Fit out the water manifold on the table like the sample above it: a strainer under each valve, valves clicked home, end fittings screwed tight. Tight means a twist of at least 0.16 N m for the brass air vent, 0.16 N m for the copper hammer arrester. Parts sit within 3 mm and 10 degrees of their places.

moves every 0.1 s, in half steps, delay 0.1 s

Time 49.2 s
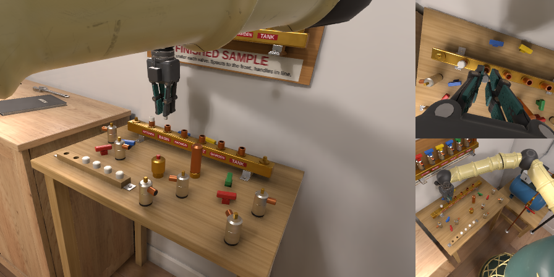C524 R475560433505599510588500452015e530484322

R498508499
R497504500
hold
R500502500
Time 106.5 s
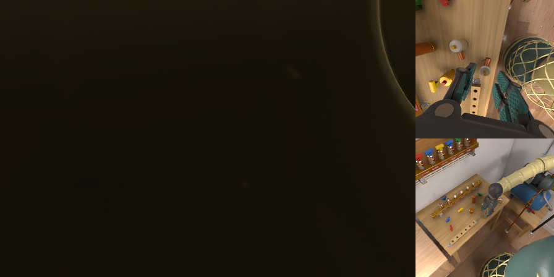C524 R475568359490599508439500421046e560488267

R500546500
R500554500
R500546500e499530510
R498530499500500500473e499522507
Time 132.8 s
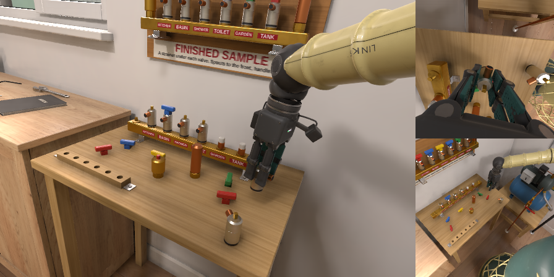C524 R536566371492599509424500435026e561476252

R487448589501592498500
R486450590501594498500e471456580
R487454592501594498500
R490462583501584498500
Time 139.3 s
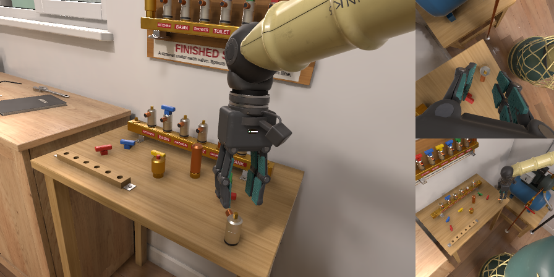C524 R521566337503599489403500474047e558464239

R498508499
R497506500
hold
hold
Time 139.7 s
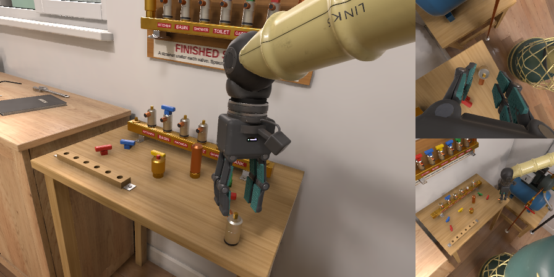C524 R521567337503599488403500474047e558465239

hold
R499512502
R497528503e506518508
R499546502e508528515
R500554500
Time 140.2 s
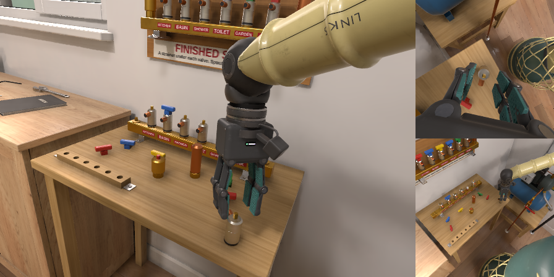C524 R520573337503599488403500475047e560468241

R500546500
R497530500500500500473
R497512500
hold
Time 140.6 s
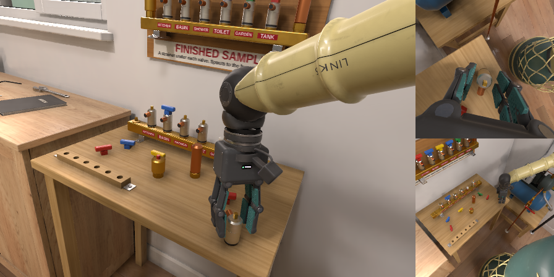C524 R520580337503599488403500475032e560471244

R500500500
hold
hold
R500498500500498500492
R500490500500496500500
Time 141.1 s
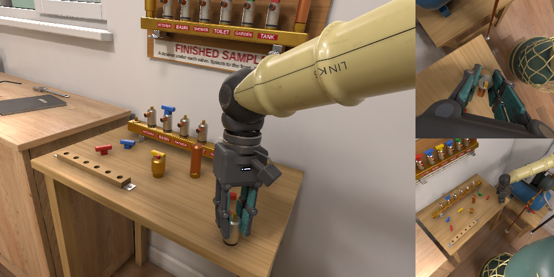C524 R520580337503599488403500474027e560471243

R497478503500492500500
R496466517500476500500
R494458537498456499500
R497456566498438499500
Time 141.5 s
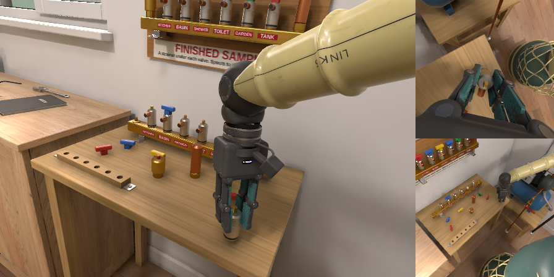C524 R520574341505599489410500456026e559468246

R497456587501424498500e488484561
R496456600501414498500e488494566
R498458604500408500500
R498462607502406501500
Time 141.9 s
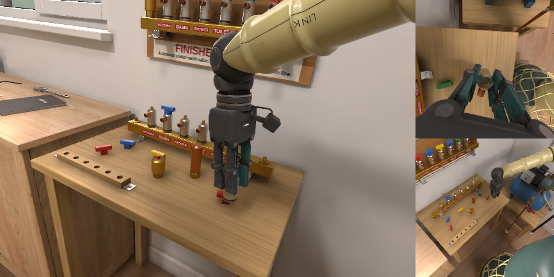C524 R519565359511599493447500415026e556465261

R497466605502406501500
R498468601503408500500
R498470601503408500500
R498472604501410498500
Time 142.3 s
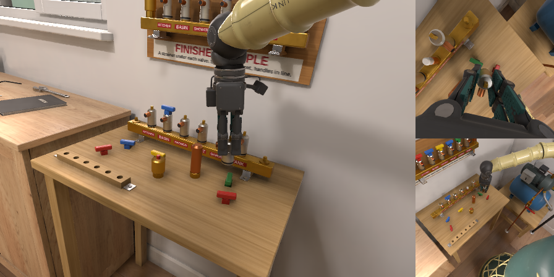C524 R519558382512599502516500401026e553466275

R498474604501412498500e486524559
R498478595500420500500
R498484582500430500500
R497496558503442500500
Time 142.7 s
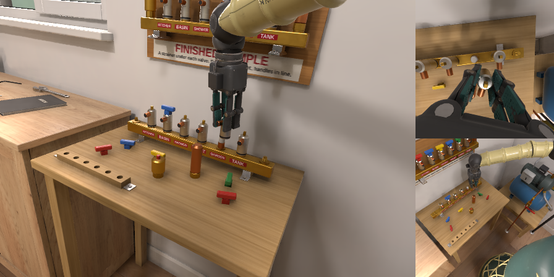C524 R518552404508599508572500431026e549471288

R497508531503456500500
R499512510503476500500
R502512501
R500512500
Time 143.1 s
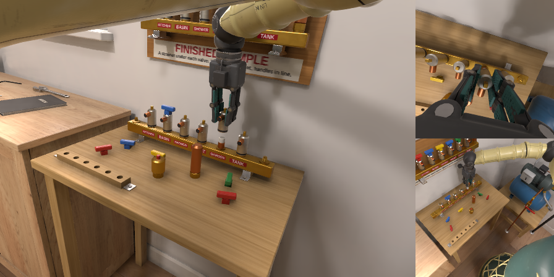C524 R518554410506599511588500453026e549474291

R498508499
hold
hold
hold
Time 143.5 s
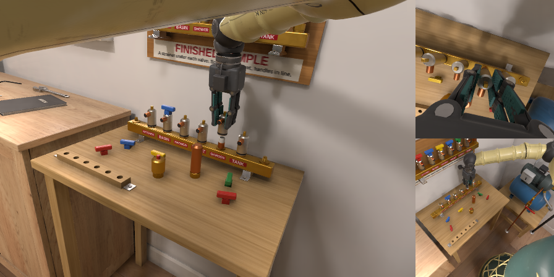C524 R518555410506599511588500452026e549475291

hold
hold
R500504500500498500500
R500510500
R501516498
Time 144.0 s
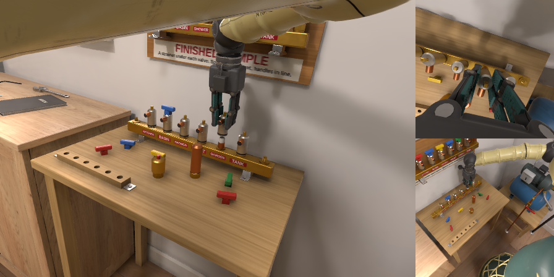C524 R518557410505599511588500453026e549475291

R500520500
R500522500
R500522500
R498518499
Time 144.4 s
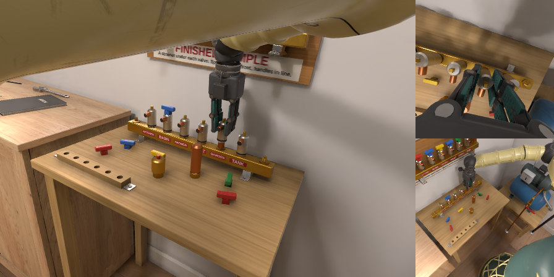C524 R518562410505599511588500453026e549478291

R498512499
R500506500
hold
hold
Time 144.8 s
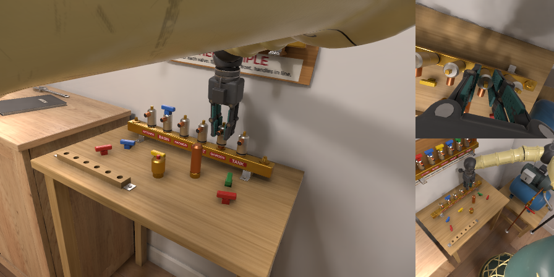C524 R518564410505599511588500453026e549478292

hold
R498506499
R498514499
R500518500
R500518500
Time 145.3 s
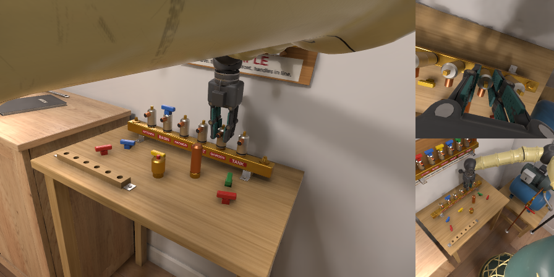C524 R518566410505599511588500453027e549480292

hold
R500512497
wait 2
R500504497
R500496497
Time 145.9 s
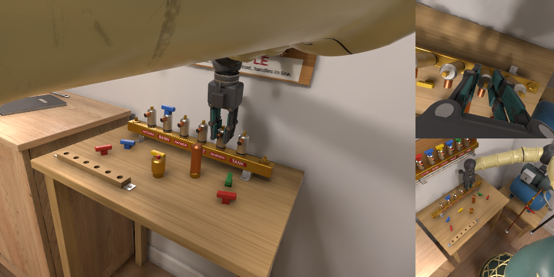C524 R518566410506599511588500453026e549480292

R500494497
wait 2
R500496497
R500498497498500499515
R500498497498500499514
hold
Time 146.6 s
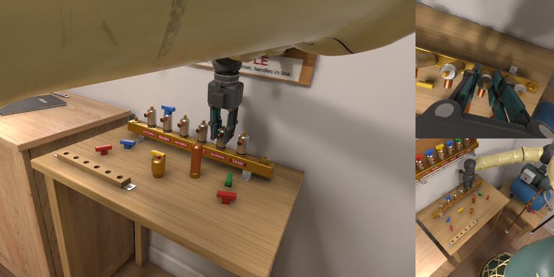C524 R518566410506599511588500453035e549479292

hold
R499498502
R499488502
R500474500
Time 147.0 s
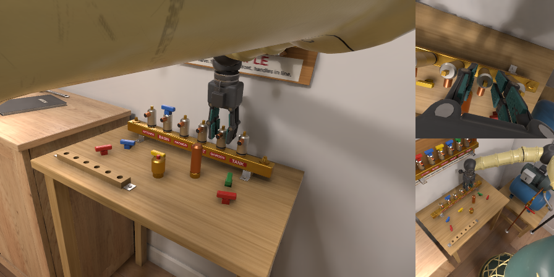C524 R518564410506599511588500453041e549479292

R498460499
R492452494
R475460474497500503500
R457476452495500503500
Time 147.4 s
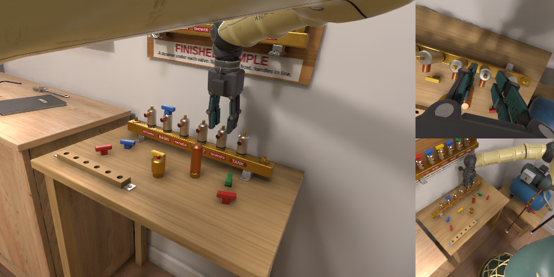C524 R514555406505599510588500453041e549474289

R440492435492500503500
R432502432490500505500
R445516445493500505500e509506484
R464526462493500505505
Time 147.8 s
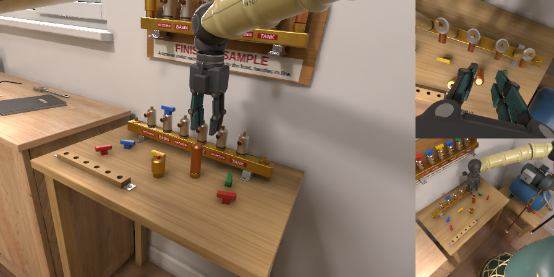C524 R503556394503600506588500453041e551471284

R482526482
R493516496
R497508500
R500504500
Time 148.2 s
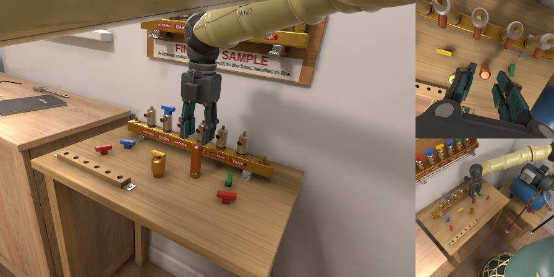C524 R500560391502600503588500453046e551473284

R500504500
hold
hold
hold
R501508498
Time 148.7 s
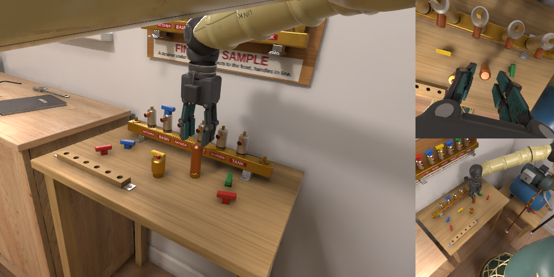C524 R500561391501600503588500453046e551474285

R501518498
R500530500
R500538500
R500532500
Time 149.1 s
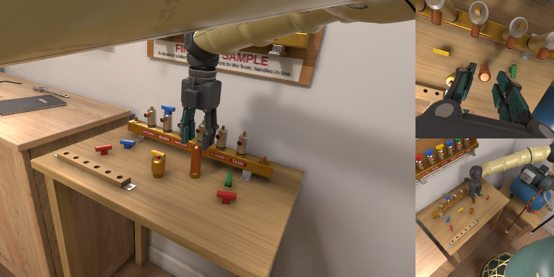C524 R501566391501600503588500453046e552477286

R498520499500500500473
R497508500
hold
hold
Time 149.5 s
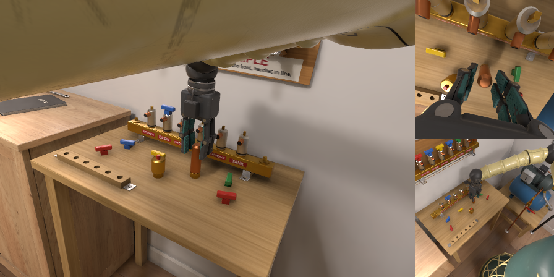C524 R501570391501600503588500453026e552478286

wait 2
R500498500500500500492
R501486498
R505470497
R526452491
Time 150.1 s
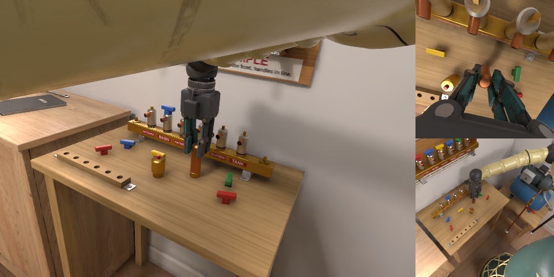C524 R501567391501600503588500453026e552476285

R553440487
R581436488
R597440491
R606448496
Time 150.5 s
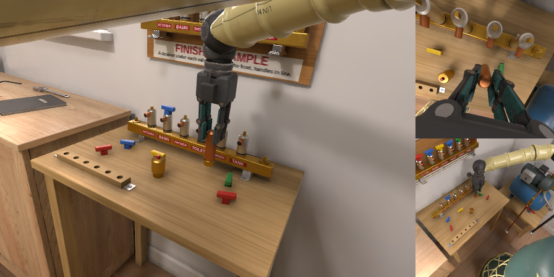C524 R515555389501600503588501453026e554472274

R608456503
R607466513
R598480521
R570498529
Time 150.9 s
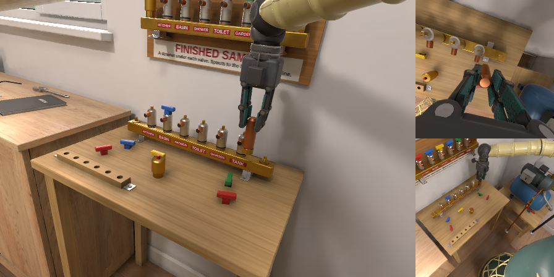C524 R541546391500600503588501453026e556472271

R542510531
R517516520
R502514507
R497508500
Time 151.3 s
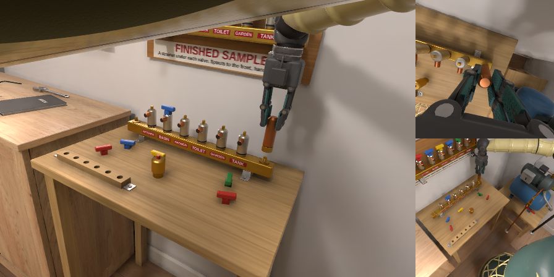C524 R547549395501600503588501453026e555474274

R498504499
hold
R497500500
hold
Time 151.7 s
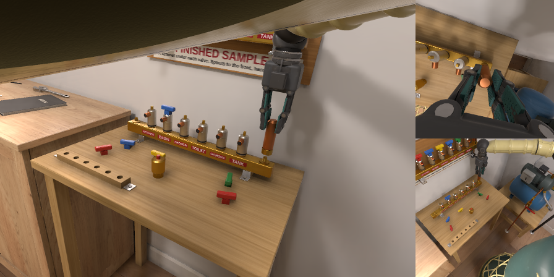C524 R547550395501600503588500453026e555474274

hold
hold
R498504499
R498508499
R498514499
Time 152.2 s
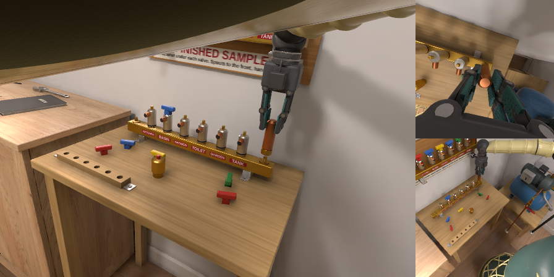C524 R547551395501600503588500453026e555475274

R498518499
R497516500
R499510502
hold
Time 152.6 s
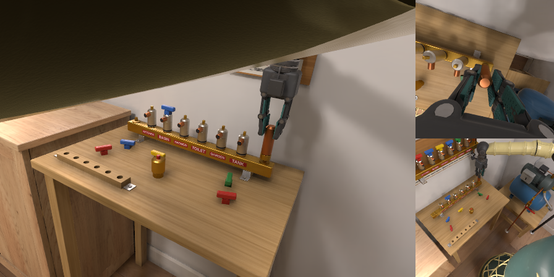C524 R547554395501600503588500453026e556476274

hold
R498504499500532500500e501504498
R498504499502566501500
R497504500502586501500
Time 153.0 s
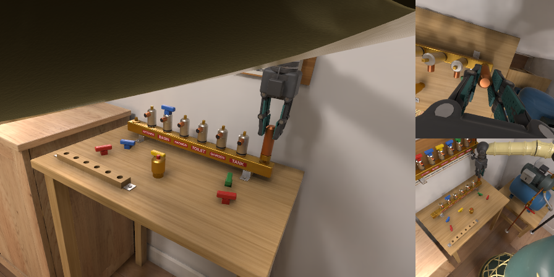C524 R547554395502600503579501439026e556476274

R497504500502596504500
R498504499502600504500
R498504499502602504500
R497504497505604504500
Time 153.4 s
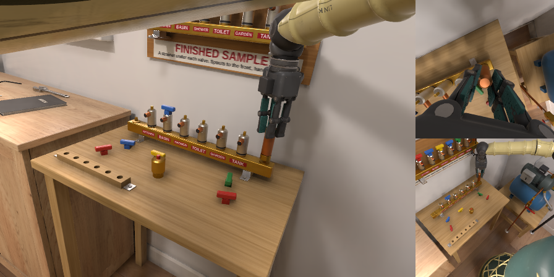C524 R547554395502600502508502400026e554472276

R497504497505604504500
R497502497502602504500
R497502497503602503500
R497502497503602503500
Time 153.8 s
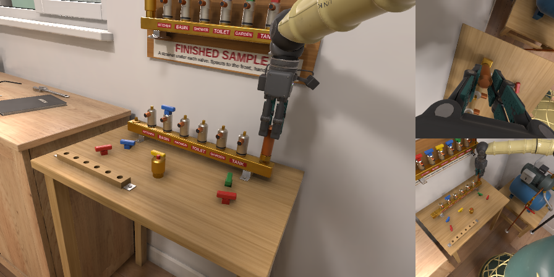C524 R547554395502600503436503424025e552467277

R497502497503602503500
R497502497503602503500
R497502497503602503500
R497502497502602504500
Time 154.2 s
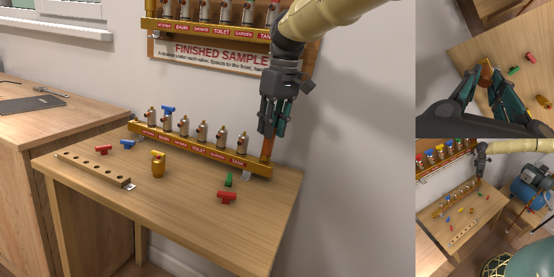C524 R547554395502600503402503481025e550462278

R497502497502602504500
R497502497502604504500
R497502497502606504500
R497502497502606504500
